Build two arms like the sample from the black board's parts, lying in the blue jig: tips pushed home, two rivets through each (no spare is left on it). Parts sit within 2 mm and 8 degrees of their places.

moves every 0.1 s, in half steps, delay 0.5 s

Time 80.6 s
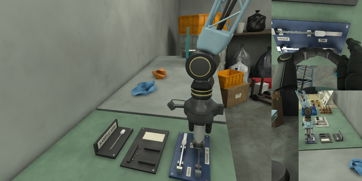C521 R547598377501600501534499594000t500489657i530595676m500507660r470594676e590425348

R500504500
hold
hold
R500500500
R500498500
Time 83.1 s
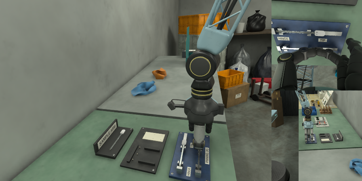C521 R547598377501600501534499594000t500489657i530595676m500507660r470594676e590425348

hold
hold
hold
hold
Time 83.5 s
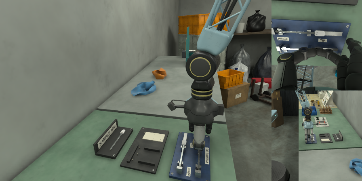C521 R547598377501600501534499594000t500489657i530595676m500507660r470594676e590425348

R500502500
hold
hold
hold
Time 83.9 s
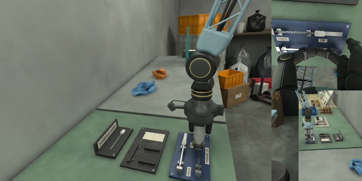C521 R547599377501600501534499594000t500489657i530595676m500507660r470594676e590425348

hold
hold
Rt500504498i500513493m500493496r500513493
Rt500499500i500519489m500500499r500520489
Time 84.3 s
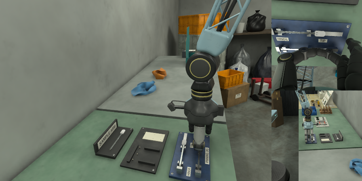C521 R547599377501600501534499594000t500489657i530595676m500507660r470594676e589426348

Rt500496500i500520488m500504500r500520488
Rt500495500i500517488m500505500r500517488
Rt500497500i500512491r500512491
Ri500508494
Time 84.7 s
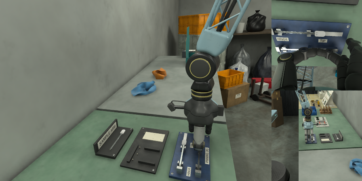C521 R547599377501600501534499594000t500489657i530595676m500507660r470595676e589426348

R500498502r500504497
Ri500501499
R502498504i500501499
R504500504i500502498
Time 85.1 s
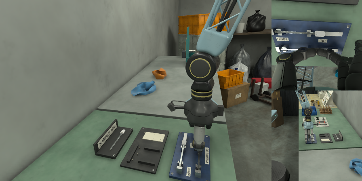C521 R547599377501600501534499594003t500486658i530618662m500511660r470618662e589426348

R504500504
R502500504i500503497
hold
R500496502
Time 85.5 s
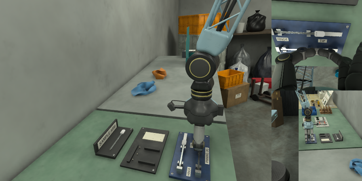C521 R547599377501600501534499594005t500485657i530623659m500513660r470624658e590425349

R502490498
R507486493
R511486491
R509490491
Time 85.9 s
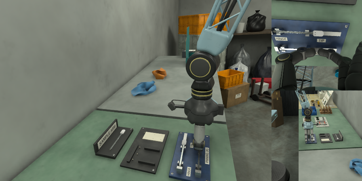C521 R548599378501600501534499594005t500485657i530622659m500513660r470624658e590426349

R507494495
hold
hold
hold
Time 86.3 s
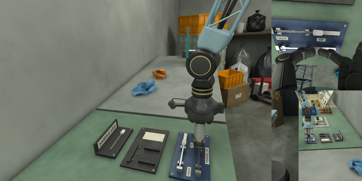C521 R548597377501600501534499594005t500485657i530622659m500513660r470624658e592424348

R490492499
R478484499500498500500
R452486499500494500500
R426494498500492500500
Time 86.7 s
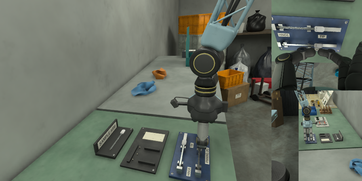C521 R550596376501600501534499594005t500485657i530622659m500513660r470624658e592423347

R402500497500492500500e458526499
R392500498502492500500e452532499
R388500497502492500500e448534496
R384500497502490500500e444536494
R384500497502490500500e444538494
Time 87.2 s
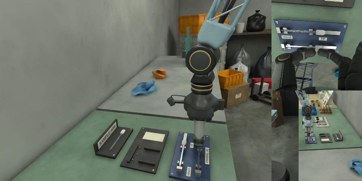C521 R543593376501600501532499595005t500485657i530622659m500513660r470624658e590424345

R388500497502490500500e446542496
R402504497502492500500e452540497
R420510497502494502500e460536497
R452522499502496502500e470530501
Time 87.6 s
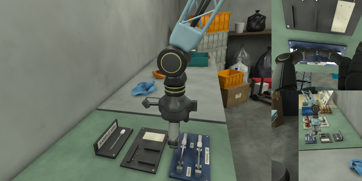C521 R521593376502600501526498596005t500485657i530622659m500513660r470624658e579431345

R480528500e479522504
R498520502e491512505
R500506502e500502502
Re502498500
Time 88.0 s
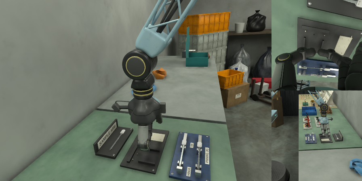C521 R499594375502600503520497598005t500485657i530622659m500513660r470624658e569439344

hold
R500502500
R500510500
R498520500502500500500
